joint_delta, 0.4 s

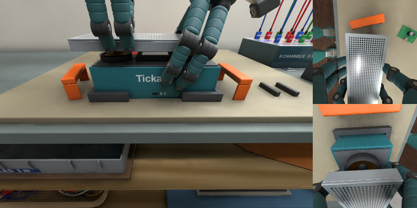R joints 95 59 -66 123 -88 69 84, 398 -28 51, 0 38 -92, -100 0 0, 66, tips 0 -43 145, 12 40 146, -12 40 146. L joints 121 52 -83 116 -76 81 89, 398 45 99, 1 -1 -100, 100 1 1, 65, tips 0 42 145, 12 -40 146, -12 -40 147. Torso joints 424. Base. Head 0 33. Camera 190 -1 116, 83 0 -55, 0 -100 0

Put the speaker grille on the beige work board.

R495498495499493498501511t500493500i500507500m500507500 L467633505551497514317485t500453481i500541487m500542487 T501 B500500500
